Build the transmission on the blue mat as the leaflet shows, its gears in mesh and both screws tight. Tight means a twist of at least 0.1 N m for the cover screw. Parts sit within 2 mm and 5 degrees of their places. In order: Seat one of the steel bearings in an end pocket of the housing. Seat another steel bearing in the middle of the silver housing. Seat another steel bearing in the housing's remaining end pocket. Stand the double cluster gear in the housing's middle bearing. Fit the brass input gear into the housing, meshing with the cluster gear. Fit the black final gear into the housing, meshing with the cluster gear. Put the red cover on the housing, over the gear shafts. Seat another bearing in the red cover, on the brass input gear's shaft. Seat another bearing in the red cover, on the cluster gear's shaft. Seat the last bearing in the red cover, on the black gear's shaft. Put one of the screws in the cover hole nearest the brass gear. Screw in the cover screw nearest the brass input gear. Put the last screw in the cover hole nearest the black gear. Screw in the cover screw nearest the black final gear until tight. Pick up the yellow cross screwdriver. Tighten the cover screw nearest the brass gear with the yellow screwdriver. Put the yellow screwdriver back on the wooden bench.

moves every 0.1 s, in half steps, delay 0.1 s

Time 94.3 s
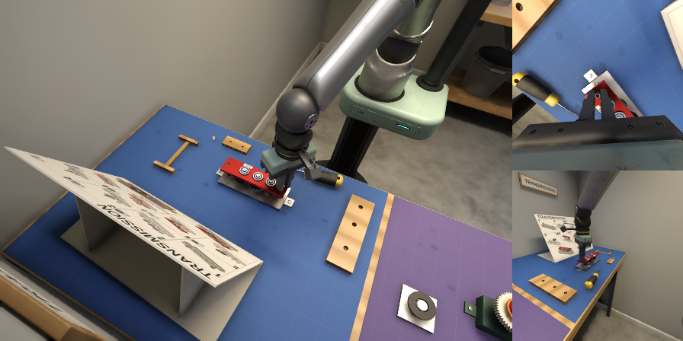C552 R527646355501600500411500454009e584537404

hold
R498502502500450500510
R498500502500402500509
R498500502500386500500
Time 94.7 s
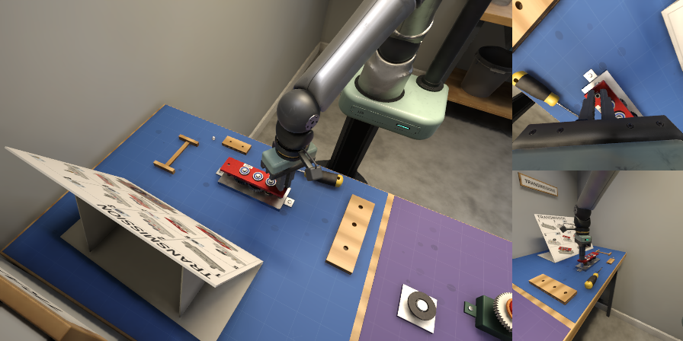C552 R527646355500600500418500442014e583537405

R502498500500384500500
R500498500500384500500
R500500500500384500500
R500500500500384500500
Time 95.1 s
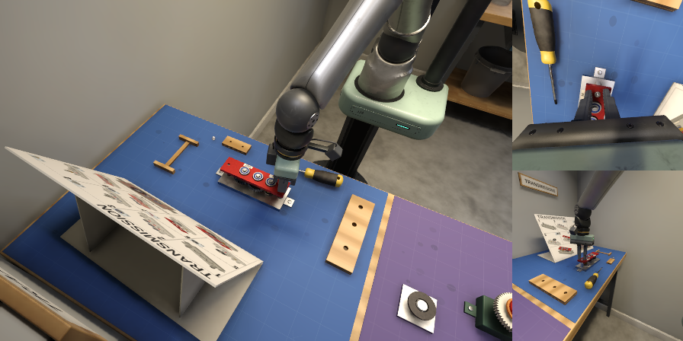C552 R527646356500600500493500400018e578536410

R500500500500384500500
R500500500500386500500
R500500500500386500500
R500500500500384500500
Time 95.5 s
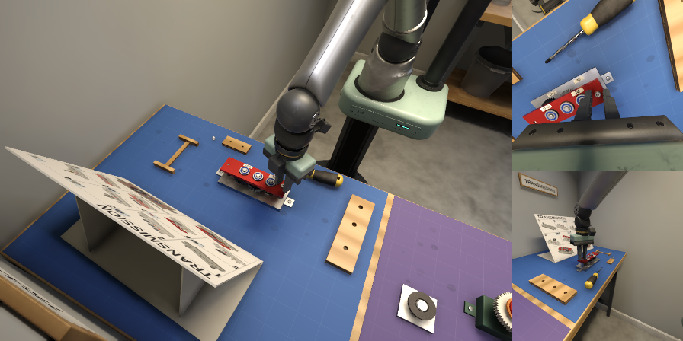C552 R527646355500600500573500431018e572536415

R500500500500384500500
R500500500500386500500
R500500502500386500500
R500502500500386500500e465508526
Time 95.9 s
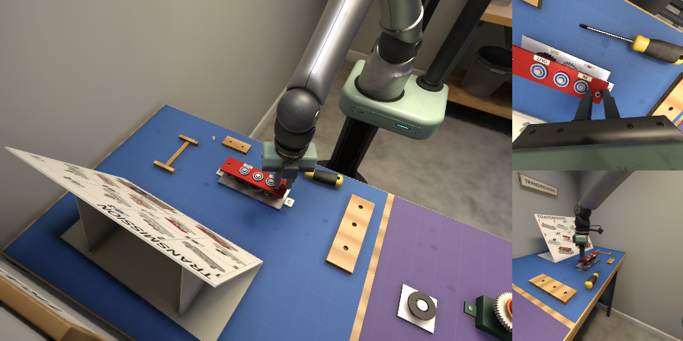C552 R527646355500600500599500513018e566537419

R500502500500384500500
R500502500500384500500
R500500500500386500500
R500502500500386500500
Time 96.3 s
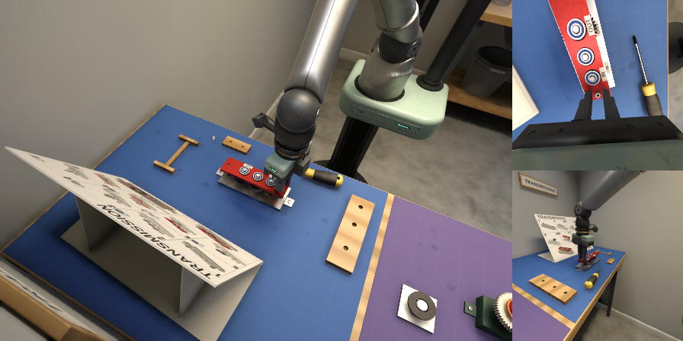C552 R527646356500600500552500585018e559539425

R500502500500402500482
R500502500500482500500
R500500500500570500500
R500500500500610500500
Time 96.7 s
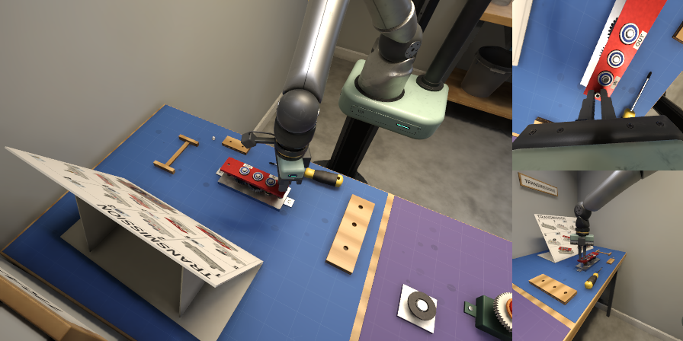C552 R527647355500600500499500600009e555541428

R500500500500616500500
R500500500500616500500
R500500500500616500500
R500500500500614500500
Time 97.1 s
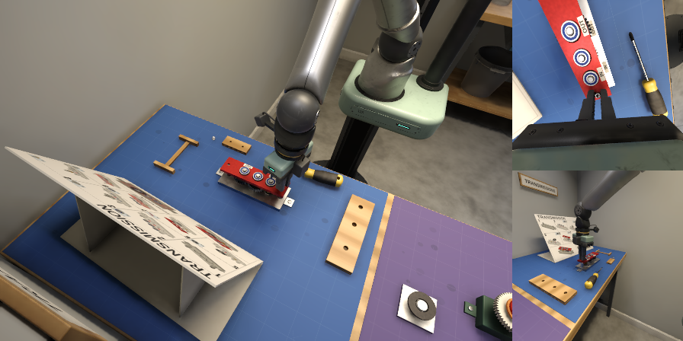C552 R527647356500600500575500566009e561538423

R500500500500614500500
R500500498500616500500
R500500498500616500500
R498500498500614500500
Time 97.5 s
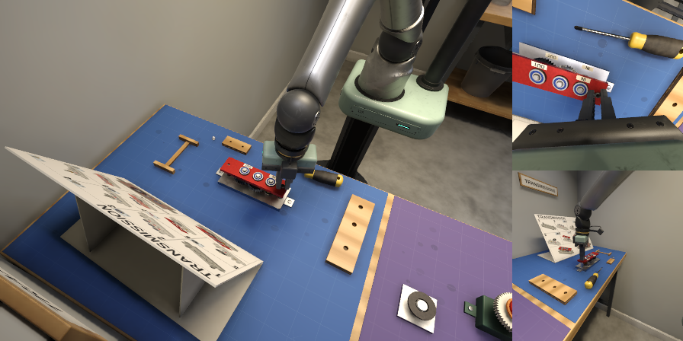C552 R527647356500600500599500483009e568536418

R498500500500614500500
R498500500500616500500
R498500500500616500500e522500483
R498500500500614500500
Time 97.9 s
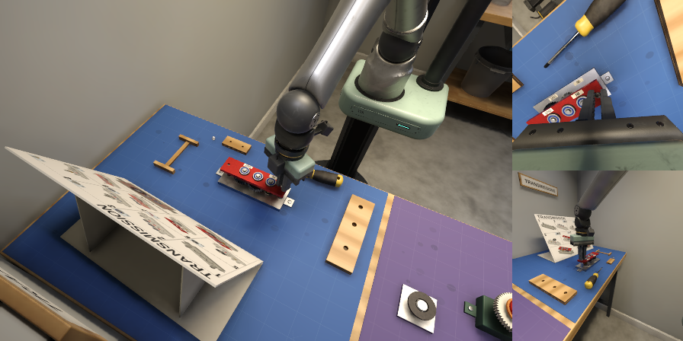C552 R527647356500600500550500413009e574536412

R498500500500614502500
R498500500500616502500
R498500500500616500500
R498500500500616500500
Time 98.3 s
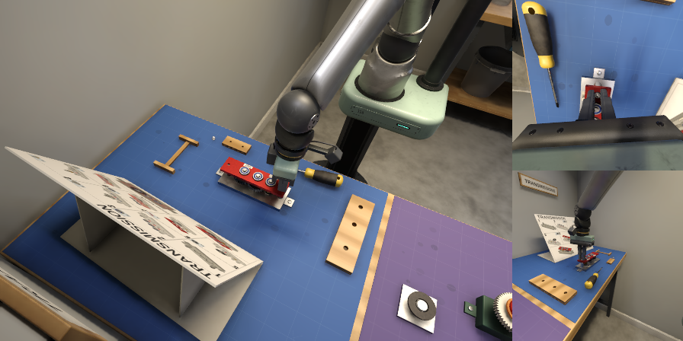C552 R527647355500600500464500407009e580536408

R498500500500608500500
R498500502500566500500
hold
hold
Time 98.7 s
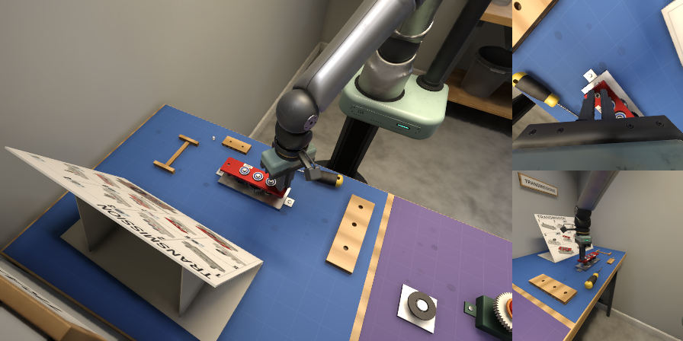C552 R527647355501600500411500454009e585537404

R498500502502500502500
hold
hold
R498498502500450500510
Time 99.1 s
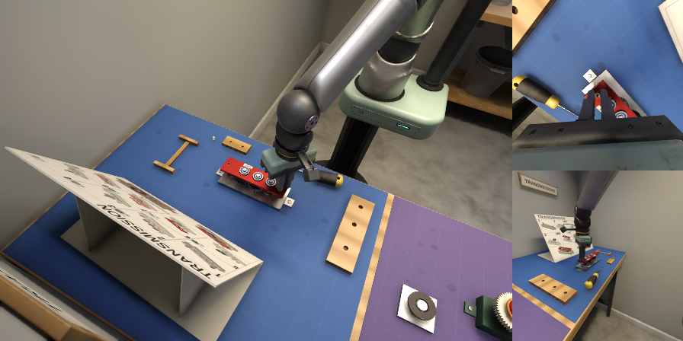C552 R527647355500600500410500456009e585538403

R498498502500400500508
R500498500500384500500
R502498498500384500500
R500498500500384500500
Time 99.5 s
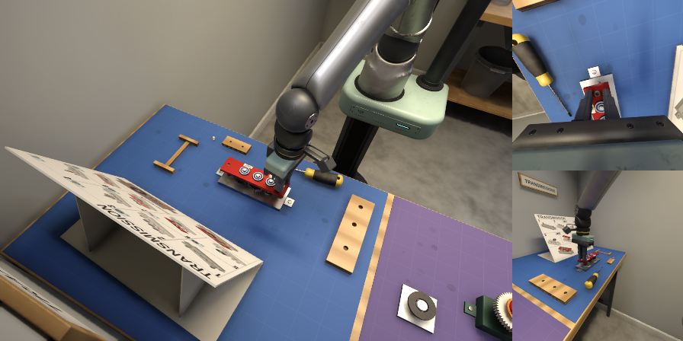C552 R527646356500600500441500419017e581536407

R500500502500384500500
R500500500500384500500
R500500500500386500500
R500500500500386500500
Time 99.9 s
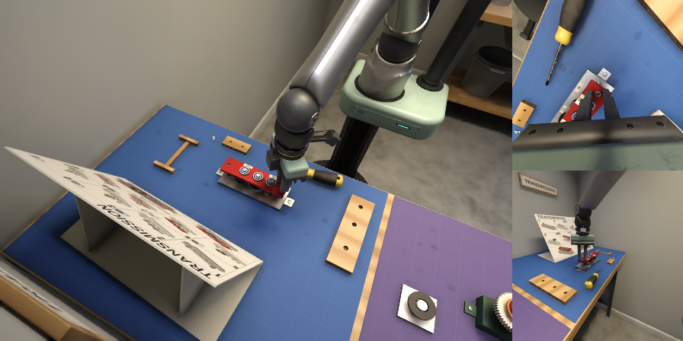C552 R527646356500600500526500403017e575536412

R500500500500384500500e468504526
R500500500500384500500
R500500500500386500500
R502500500500386500500
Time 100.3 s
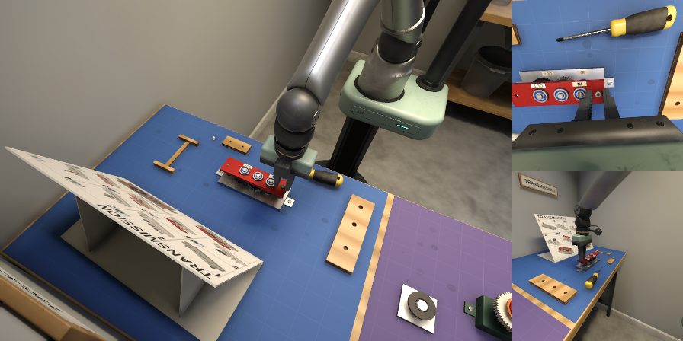C552 R527646356500600500595500469017e569536418

R500500500500384500500
R500502500500384500500
R500502500500386500500
R500502500500386500500
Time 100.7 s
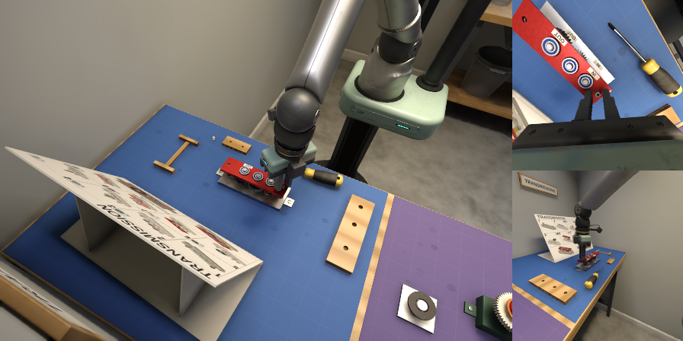C552 R527646356500600500589500545017e563538422

R500502500500384500500
R500502500500384500500
R500502500500402500483
R500502500500484500500
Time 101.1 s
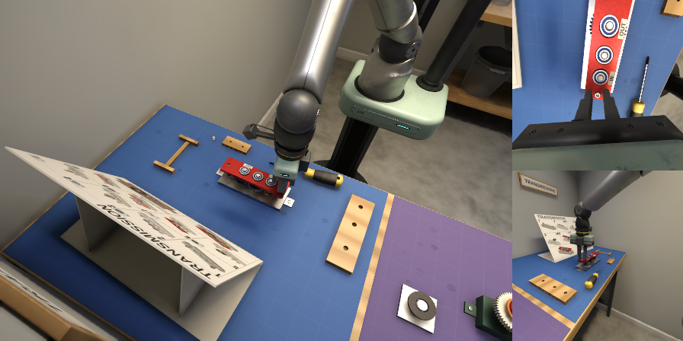C552 R527647356500600500511500599017e556540427

R500500500500570500500
R500500500500608500500
R500500500500616500500e525488481
R500500500500616500500
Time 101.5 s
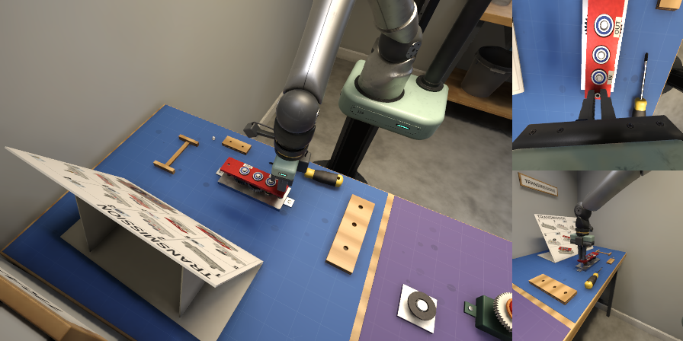C552 R527647356500600500539500592009e558539425

R500500500500616500500
R500500500500616500500
R500500500502614500500
R500500500502614500500
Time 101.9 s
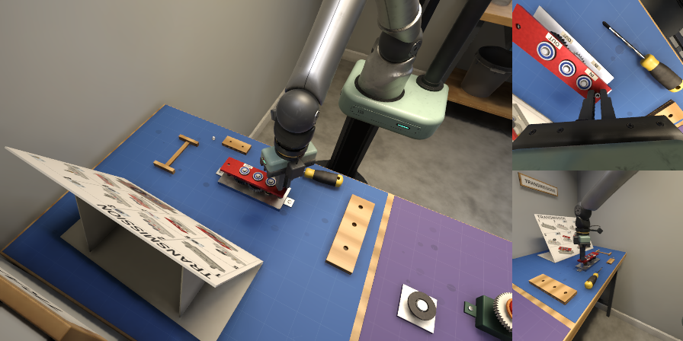C552 R527647356500600500596500527009e564537420

R498500500500616500500
R498500500500616500500
R498500500500614502500
R498500500500614502500
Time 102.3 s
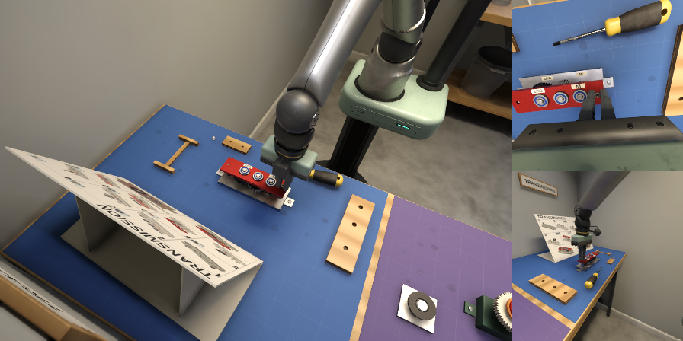C552 R527647356501600500582500443009e571536415

R498500500500616500500
R498500500500616500500
R498500500500614502500
R498500500500614502500
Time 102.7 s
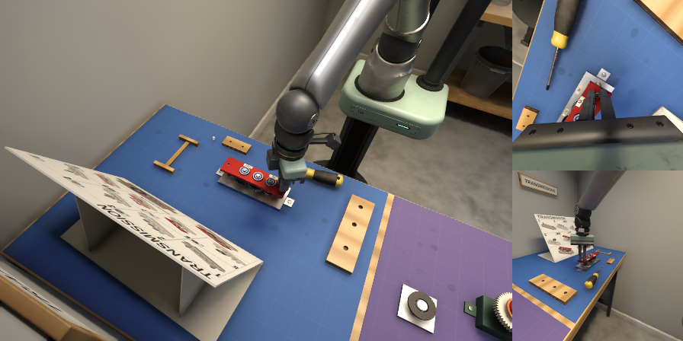C552 R527647356501600500507500400009e577536410

R498500500500616500500
R498500500500616500500
R498500500500606500500
R498500500500566500500
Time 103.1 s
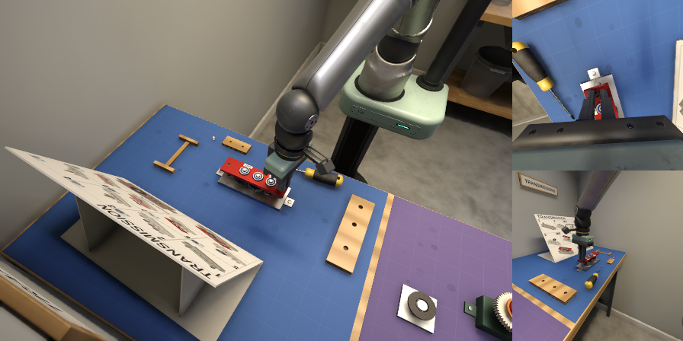C552 R527647355501600500427500431009e583537405

R498500502502522502500
hold
hold
R498500502500450500510
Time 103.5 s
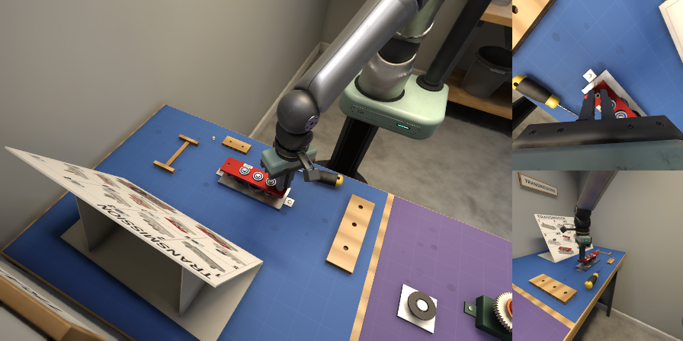C552 R527647355500600500410500456009e585538403

R498498502500400500509e470492527
R500498500500384500500
R502498500500384500500
R502498500500384500500
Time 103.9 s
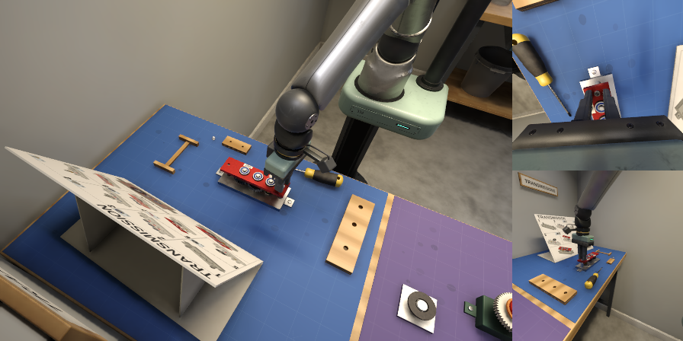C552 R527646356500600500451500413018e581536407

R500500500500384500500
R500500500500384500500
R500500500500386500500
R500500500500386500500
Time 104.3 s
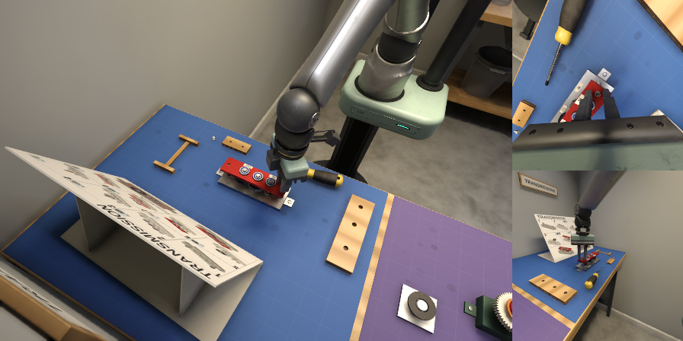C552 R527646356500600500537500407018e575536412

R500500500500384500500
R500500500500384500500
R500500500500386500500
R500500500500386500500
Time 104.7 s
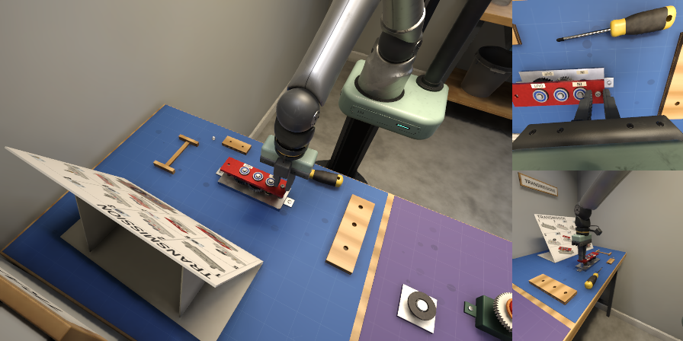C552 R527646356500600500595500470018e569536417

R500500500500384500500
R500500500500384500500
R500502500500386500500e467512524
R500502500500386500500
